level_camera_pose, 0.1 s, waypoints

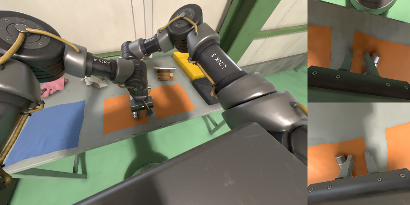R -102 501 458, 1 100 0, 96 -1 28, 31. L -60 501 310, 0 100 0, -96 0 -28, 29. Base. Head -22 52. Camera 523, 0 79 62, 100 0 0
R474625364501600500596499528031 L485625328500600500404500472029 B500500500 E500500

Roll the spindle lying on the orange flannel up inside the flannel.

R474626364500600500596500528031 L485626328500600500404500471029
